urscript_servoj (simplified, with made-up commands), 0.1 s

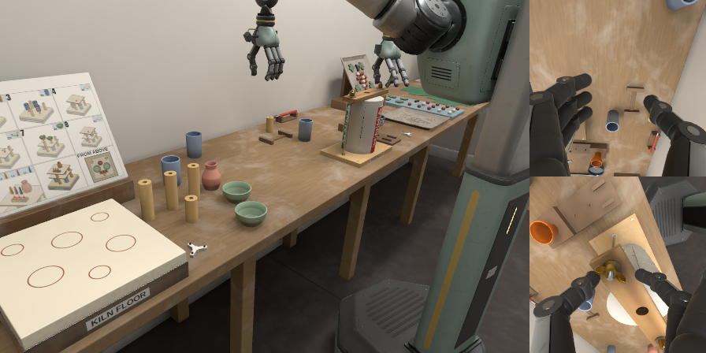R joints 124 27 -114 124 -67 21 16, 423 -99 264, 0 0 -100, -98 19 0, 43, tips 0 -31 145, 23 102 129, 0 29 146, -23 102 129. L joints 133 46 -134 95 -77 27 -35, 543 361 302, -1 1 -100, 97 24 -1, 64, tips 0 42 146, 23 -39 147, 0 -40 147, -23 -39 147. Torso joints 755. Base. Camera -524 1062 536, 74 -51 -44, -54 -84 5
right: servoj([2.1684, 0.4700, -1.9863, 2.1616, -1.1650, 0.3679, 0.2801])
right: rq_move(169)
right: set_thumb([0.000, -0.031, 0.145])
right: set_index([0.023, 0.102, 0.129])
right: set_middle([0.000, 0.029, 0.146])
right: set_ring([-0.023, 0.102, 0.129])
left: servoj([2.3132, 0.7986, -2.3345, 1.6629, -1.3523, 0.4683, -0.6050])
left: rq_move(126)
left: set_thumb([0.000, 0.042, 0.146])
left: set_index([0.023, -0.039, 0.147])
left: set_middle([0.000, -0.040, 0.147])
left: set_ring([-0.023, -0.039, 0.147])
set_torso([0.755])
set_base([0.000, 0.000, 0.0000])

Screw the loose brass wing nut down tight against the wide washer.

right: servoj([2.1664, 0.4654, -1.9921, 2.1535, -1.1624, 0.3672, 0.2227])
right: rq_move(182)
right: set_thumb([0.000, -0.026, 0.145])
right: set_index([0.023, 0.102, 0.130])
right: set_middle([0.000, 0.025, 0.147])
left: set_thumb([0.000, 0.042, 0.145])
left: set_index([0.023, -0.040, 0.147])
left: set_ring([-0.023, -0.040, 0.147])
set_base([0.000, 0.000, 0.0001])
